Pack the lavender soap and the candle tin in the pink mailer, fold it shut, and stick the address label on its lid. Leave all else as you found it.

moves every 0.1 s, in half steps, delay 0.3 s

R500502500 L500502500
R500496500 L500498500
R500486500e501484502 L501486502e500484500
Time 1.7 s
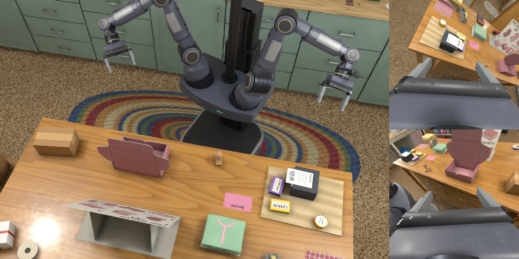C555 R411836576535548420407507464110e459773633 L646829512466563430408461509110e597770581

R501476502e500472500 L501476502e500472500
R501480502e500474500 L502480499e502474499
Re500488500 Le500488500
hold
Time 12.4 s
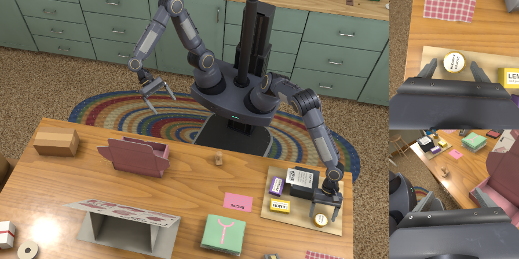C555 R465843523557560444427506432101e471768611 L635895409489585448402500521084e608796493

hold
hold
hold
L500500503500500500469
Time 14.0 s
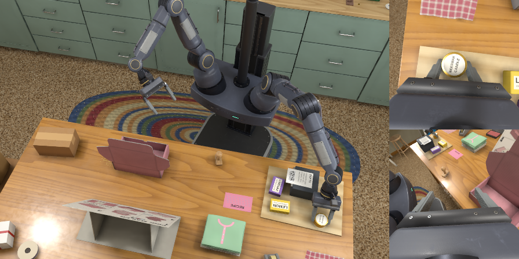C555 R465843523557560444427506432101e471768611 L634899407489585448402500521056e609799490

R585520448506488508500 L484424543497514502500
R587520446506488508500 L474428557492522503500
R587520446504488509500 L462438568490530507500
R585522448503488508500 L457446571489534508500
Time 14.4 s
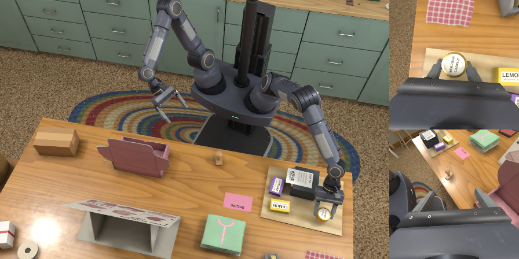C555 R481847512559565452433506426101e469769605 L634887410488585448403499522056e608791496

R586522449503488508500 L456448573489536508500
R585522448504488509500 L454450574489536508500
R584522449504490509500 L454452574490536510500
R584524449503490508500 L452450575490538510500
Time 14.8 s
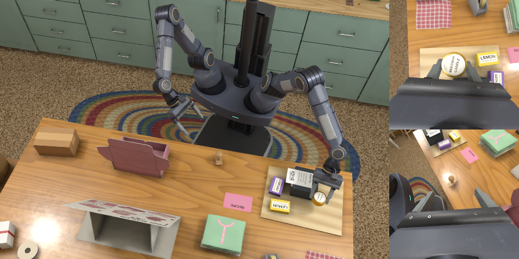C555 R498851501558570459439505421101e468771592 L629874421476581446408498538056e613779511

R586524449501490509500 L454448577489538508500
R585522450501492509500 L455450575489536508500
R588522451501492509500 L456450577489536508500
R586524452501492509500 L461456569491532509500
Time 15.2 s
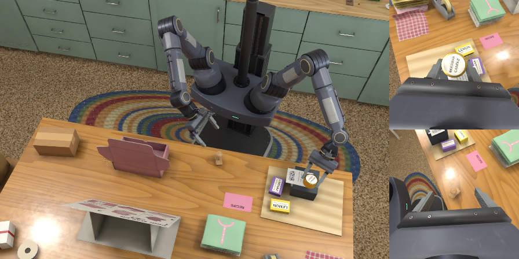C555 R516855489557575467446504416101e472774575 L619863437457574449421497561056e617771526

R589524452503492508500 L465462559493528507500
R587522454502492506500 L478476538493520505500
R590522454499494506500 L489488520
R592524457499494506500
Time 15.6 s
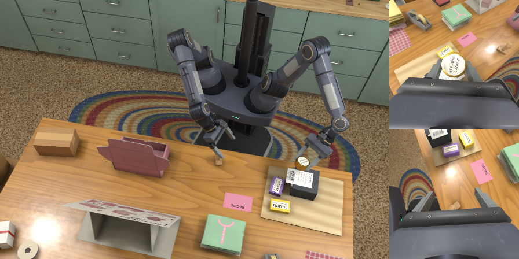C555 R538861476554580473452502412101e484778559 L610852454439567457441499581056e620767540

R591522458499496506500
R592522460500496503500
R595522461500496503500e575564450 L497500502
R588528462500496503500
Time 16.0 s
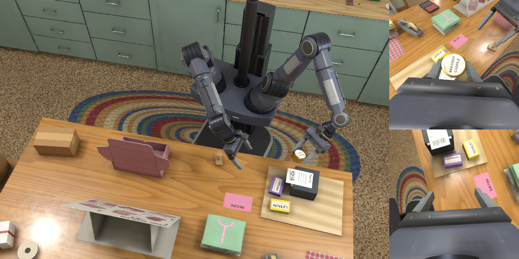C555 R557866466551583477457502410101e499785547 L607848459434564461449500586056e620767543

R585538465500498503500
R567548473498498501500
R543554485
R515542494
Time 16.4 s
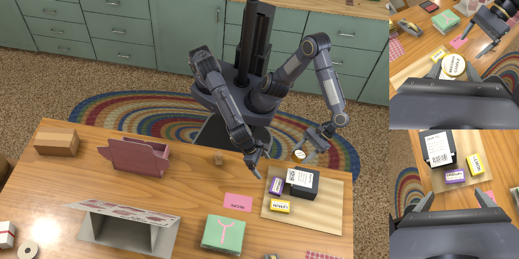C555 R577871456549584479460501408101e514797537 L607849458434564461449500586056e620767543

R504520499
R500504503
hold
hold
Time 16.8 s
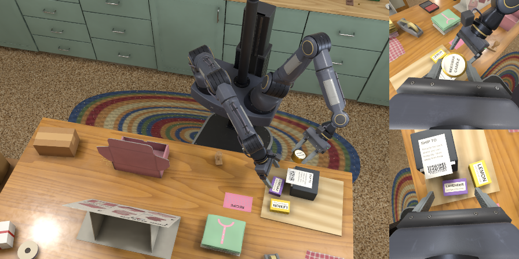C555 R587881452549585480461500408101e523808532 L607849458434564461449500586056e620767543

hold
hold
R497500507
R496500508
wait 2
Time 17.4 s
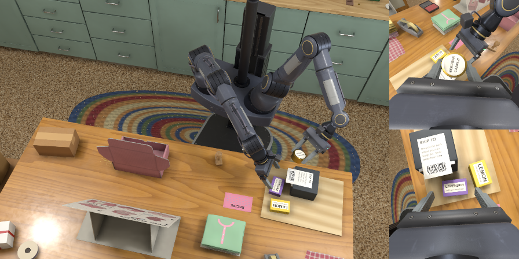C555 R587881452549585479461500408101e523808532 L607849458434564461449500586056e620767543

hold
R508524497498498501496
R516548491498496501500
R519558492501494502500
R515552494500496500500
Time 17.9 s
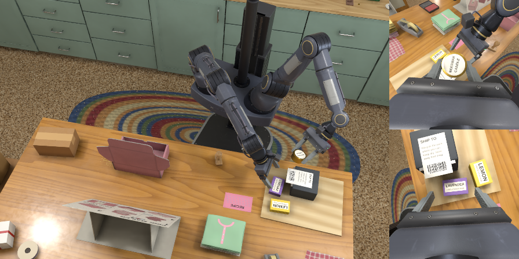C555 R587881452549585479461500408101e523808532 L607849458434564461449500586056e620767543

R512542496
R509534499
R508530501
R507526503
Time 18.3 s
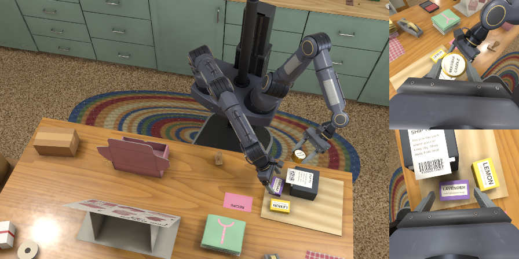C555 R590892450549585481464500407097e527818528 L607849458434564461449500586056e620767543

R504514502
hold
R498500504
hold
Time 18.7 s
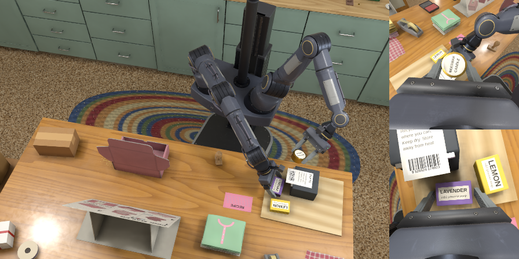C555 R593898449549585481464500407097e529824527 L607849458434564461449500586056e620767543

R498500504500500500483
hold
hold
hold
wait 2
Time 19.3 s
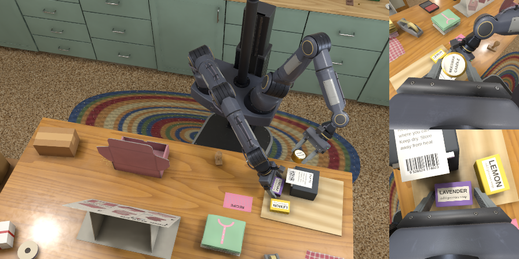C555 R593899449549585481464500407097e529824527 L607849458434564461449500586056e620767543

R498498504
R498484504
R496468505
R490448510
R479436515
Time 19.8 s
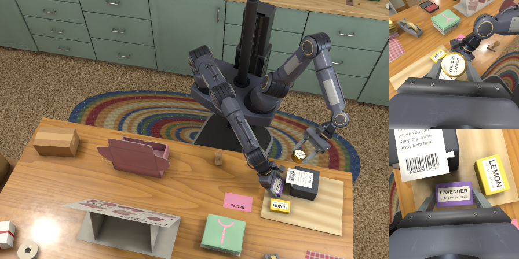C555 R593899449549585481464500407085e529824527 L607849458434564461449500586056e620767543

R460430523500504500500
R439442535500510500500
R422462550498516501500
R411478558498518501500
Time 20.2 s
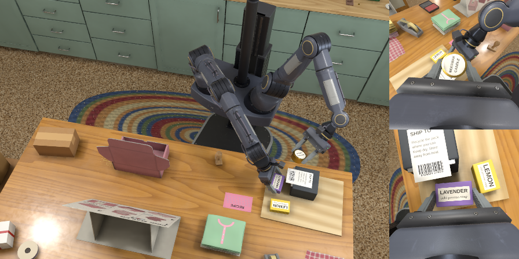C555 R591889450549585481464500407085e527817529 L607849458434564461449500586056e620767543

R404484562500518500500
R406488561500518500500
R403486561500520500500
R405486559500522500500
